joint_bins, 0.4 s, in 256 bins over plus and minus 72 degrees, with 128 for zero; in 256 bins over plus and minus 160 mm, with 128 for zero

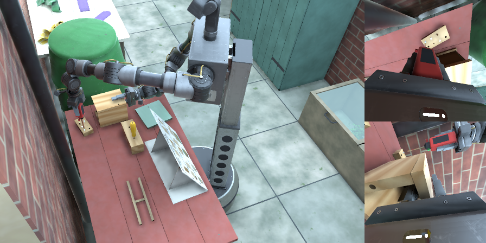R joints 27 15 -83 88 44 -13 -61, 552 39 130, 85 52 -1, 1 1 100, 34. L joints 95 1 -133 36 -66 37 -50, 692 201 202, 0 0 -100, -1 -100 0, 42. Torso joints 836. Base. Camera 40 1386 1576, 6 -66 -75, -99 -13 4

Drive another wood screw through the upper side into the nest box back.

128 128 128 128 128 128 128 78 127 128 128 127 129 128 128 74 128 128 128 128
